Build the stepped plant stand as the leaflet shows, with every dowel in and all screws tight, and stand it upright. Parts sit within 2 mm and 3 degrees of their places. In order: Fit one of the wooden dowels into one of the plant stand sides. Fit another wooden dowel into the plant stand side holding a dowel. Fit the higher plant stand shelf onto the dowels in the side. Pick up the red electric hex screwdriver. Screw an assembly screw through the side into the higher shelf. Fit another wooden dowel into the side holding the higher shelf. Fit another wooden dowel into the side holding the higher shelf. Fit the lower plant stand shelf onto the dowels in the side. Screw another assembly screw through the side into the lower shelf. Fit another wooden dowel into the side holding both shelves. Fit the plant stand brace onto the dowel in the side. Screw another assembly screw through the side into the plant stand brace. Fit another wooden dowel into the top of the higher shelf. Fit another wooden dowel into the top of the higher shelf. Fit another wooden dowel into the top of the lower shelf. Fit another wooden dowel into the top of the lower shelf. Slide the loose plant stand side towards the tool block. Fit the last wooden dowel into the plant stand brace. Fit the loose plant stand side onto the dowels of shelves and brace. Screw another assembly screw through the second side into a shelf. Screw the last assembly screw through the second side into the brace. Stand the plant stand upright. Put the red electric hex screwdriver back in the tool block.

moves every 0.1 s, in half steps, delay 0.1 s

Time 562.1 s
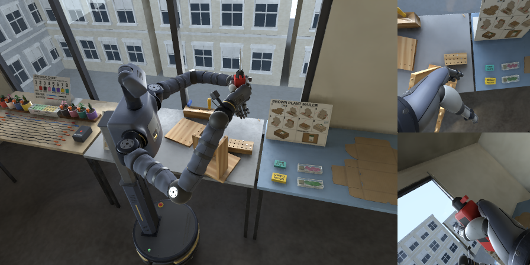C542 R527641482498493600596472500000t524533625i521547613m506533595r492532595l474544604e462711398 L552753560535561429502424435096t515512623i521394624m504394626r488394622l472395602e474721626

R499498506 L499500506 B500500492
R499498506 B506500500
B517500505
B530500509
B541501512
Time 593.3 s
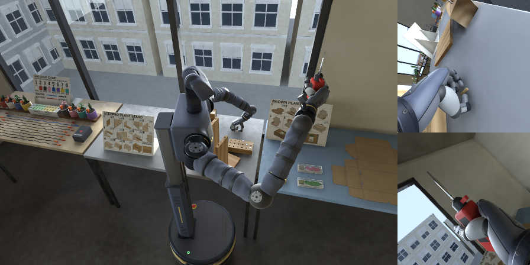C542 R601649483493493599596472504000t524533625i521547613m506533595r492532595l474544604e541718395 L546856635493593465598500481009t517470606i518435608m507457574r490460566l478461560e519757625

L494492492529510492500
L497494493530504493500
L499496496531500491500
L499496498531500491500
L497498495529500492500
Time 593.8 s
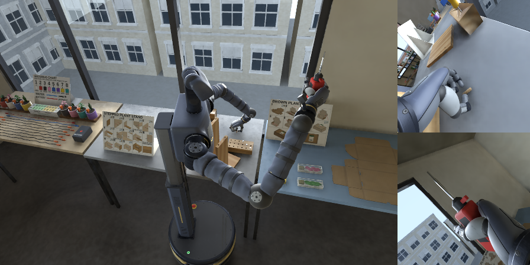C542 R601649483493493599596472504000t524533625i521547613m506533595r492532595l474544604e541718395 L545855635499600493597500475009t517470606i518435608m507457574r490460566l478461560e514751631

L497498495529500492500
L499500496530500493500
L499500496530500493500
L499502496530500493500
L499502496531500491500
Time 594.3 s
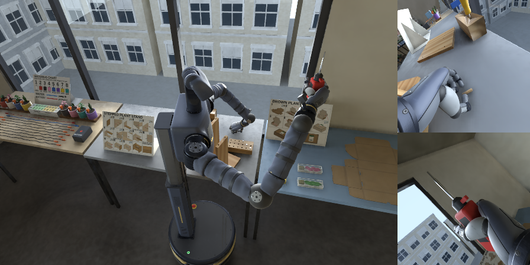C542 R601649483493493599596472504000t524533625i521547613m506533595r492532595l474544604e541718395 L545854635505598521597500475009t517470606i518435608m507457574r490460566l478461560e515752630

L499502494531500491500
L497500495529500492500
L499500498517500496500
L498500500
hold
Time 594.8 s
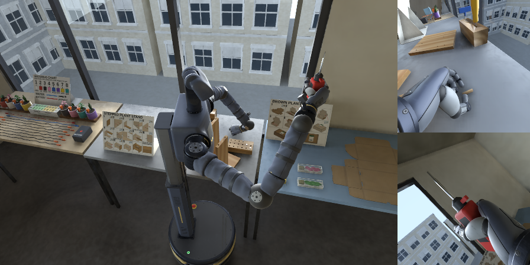C542 R601649483493493599596472504000t524533625i521547613m506533595r492532595l474544604e541718395 L545854635511590542597500475009t517470606i518435608m507457574r490460566l478461560e516756628

hold
hold
L498506501500502500500
L498512501
L498510500500502500500
hold
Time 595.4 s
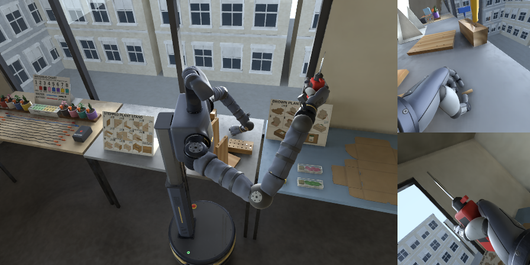C542 R601649483493493599596472504000t524533625i521547613m506533595r492532595l474544604e541718395 L545856635511590542597500474009t517470606i518435608m507457574r490460566l478461560e516757627

hold
hold
hold
L500500500
L500502500
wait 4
L500502500
hold
hold
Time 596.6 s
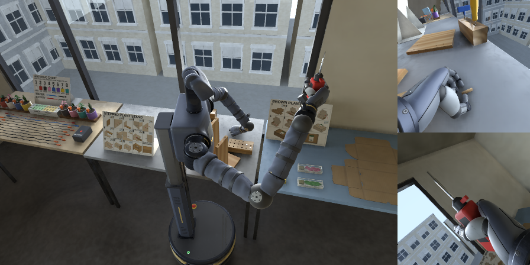C542 R601649483493493599596472504000t524533625i521547613m506533595r492532595l474544604e541718395 L545857635512590542596500473009t518470606i518435608m507457574r490460566l478461560e516757627

hold
Lt501500500
Li500500499
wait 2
L498500501t499495500i500504500
hold
Li500504501
L500500500i501504500
Li501505500
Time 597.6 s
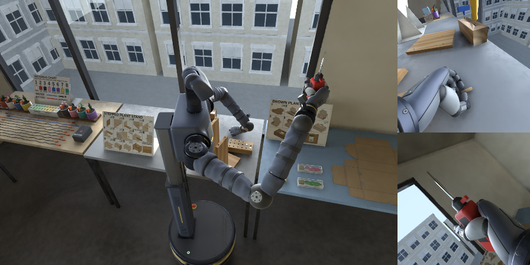C542 R601649483493493599596472504000t524533625i521547613m506533595r492532595l474544604e541718395 L545857635512590542596500473003t517466606i518439608m507457574r490460566l478461560e516757627

Lt500499500
Lt500498500i500505500
Lt500498500i500505500
Lt500497500
Lt500501500i500501500
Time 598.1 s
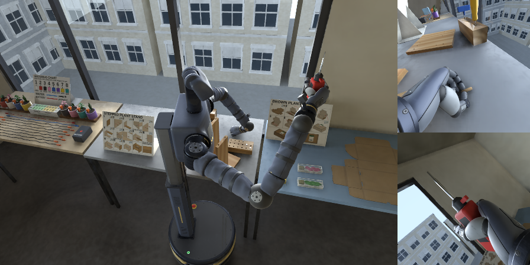C542 R601649483493493599596472504000t524533625i521547613m506533595r492532595l474544604e541718395 L545857635512590542596500473000t517464606i519446608m507457574r490460566l478461560e516757627

Lt500498498i500502498m500500499r500499498l501499498
L500502500i501503498m500500497r500500497
Lt501496498i501504498l501500497
Li501503499m500500497r500500497l500500498
Lt500497499m500500497r500500497l500500498
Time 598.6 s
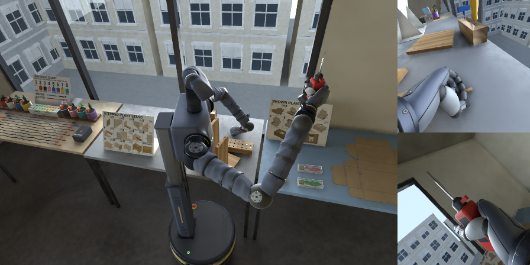C542 R601649483493493599596472504000t524533625i521547613m506533595r492532595l474544604e541718395 L545857635512590542596500473000t518464605i519446608m507457571r490460563l479461557e516757627

L500502502t500498500i500502499m500500497l500500498
Lr500499498l500499498
hold
hold
hold
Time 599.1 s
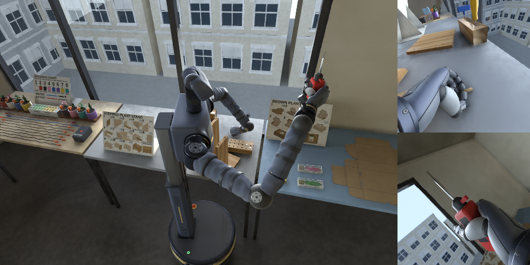C542 R601649482493493599596472504000t524533625i521547613m506533595r492532595l474544604e541718395 L545857635512590542596500473000t517464606i519446608m507457568r490459560l479459554e516757627

L498494500t500497499i500503499m500499499
L498486500t501497499m500499498r500499499l500500499
L500482502r499499498
L500480500r500499499
L500480500m500500501
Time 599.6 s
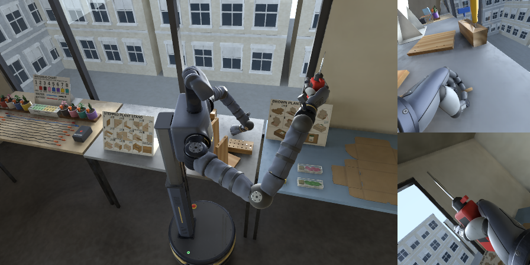C542 R601649483493493599596472504000t524533625i521547613m506533595r492532595l474544604e541718395 L545854635512590542596500473000t518464606i519446608m507456566r490458559l478459553e516756628

L500482500r500500501l501500501
L498490500
hold
hold
hold
L508482508489500504500
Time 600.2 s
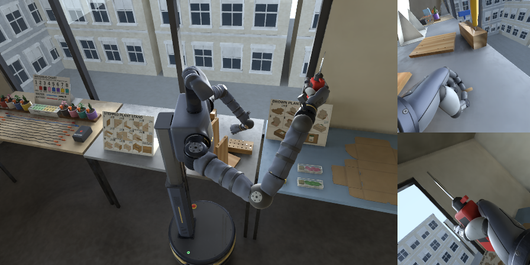C542 R601649483493493599596472504000t524533625i521547613m506533595r492532595l474544604e541718395 L545851635512590542596500473000t518464606i519446608m507456567r490458560l479459554e515753629

L515462516478500507500
L518454519471500508500
L517456516470500507500
L515458514470500507500
L514462511470502507500
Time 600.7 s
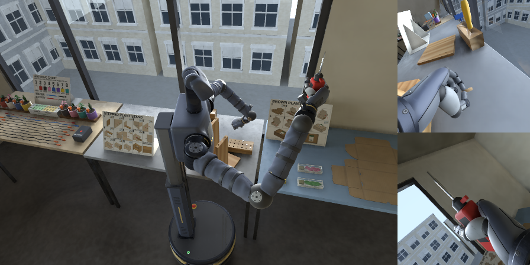C542 R601649483493493599596472504000t524533625i521547613m506533595r492532595l474544604e541718395 L548842638506597521596500473000t518464606i519446608m507456567r490458560l479459554e513743635

L509466506469502509500
L506468501469500509500
L504470499469500509500
L503474495471500508500
L500478492471500508500
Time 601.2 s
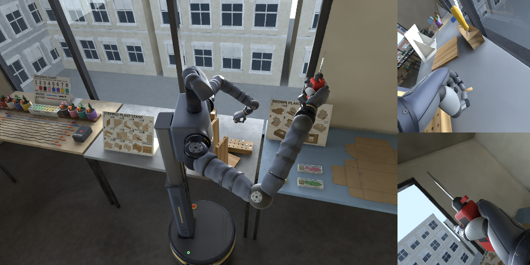C542 R601649483493493599596472504000t524533625i521547613m506533595r492532595l474544604e541718395 L550834638499600495596500473000t518464606i519446608m507456567r490458560l479459554e512739636

L496482489469500509500
L493486484469500509500
L493488478470500507500
L489490475469502509500
L486494472471502510500t500498499m500501501r500501501
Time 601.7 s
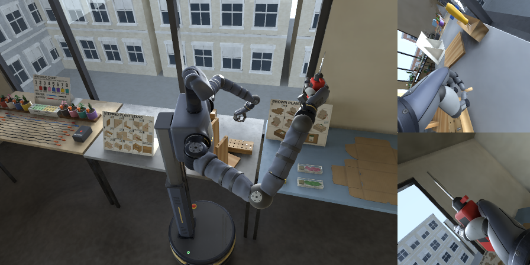C542 R601649483493493599596472504000t524533625i521547613m506533595r492532595l474544604e541718395 L549829633492594468596499473000t518464606i519446608m507456567r490458560l479459554e512739637

L485498468471500510500
L482502465469500509500
L479506460470500507500
L477506458470500507500
L474510453469500509500
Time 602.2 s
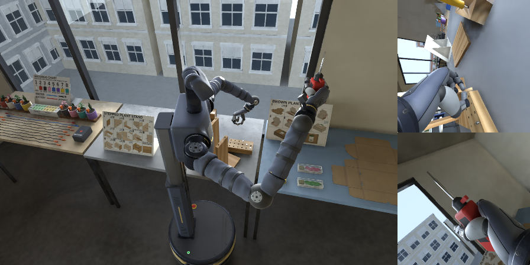C542 R601649483493493599596472504000t524533625i521547613m506533595r492532595l474544604e541718395 L544828621484579441596499472000t518464606i519446608m507457568r490459561l479459554e513742635

L471514448469500509500
L470516446471500508500
L466520443471502508500
L464524436469502509500
L462526434469500509500
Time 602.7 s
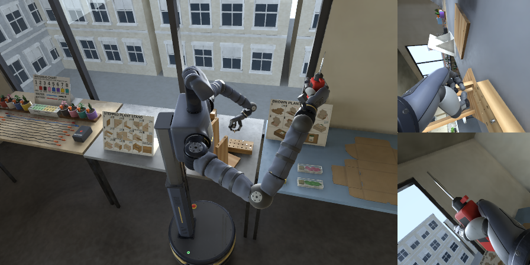C542 R601649483493493599596472504000t524533625i521547613m506533595r492532595l474544604e541718395 L536832606478558422596499472000t518464606i519446608m507457568r490459561l479459554e512750632

L463524438473500508500
L469522448478500505500
L483512469487500503500
L492504490
hold
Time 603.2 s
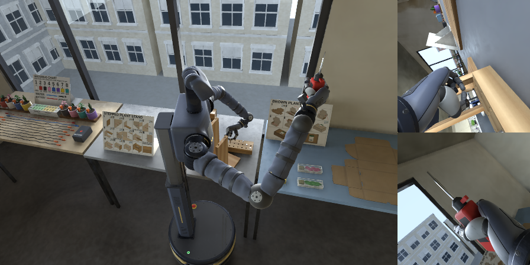C542 R601649483493493599596472504000t524533625i521547613m506533595r492532595l474544604e541718395 L528836593475541412596499472000t518464606i519446608m507457568r490459561l479459554e512756629

hold
hold
L501506502502500500500
L501512502504498501500
L500512502
L500510502
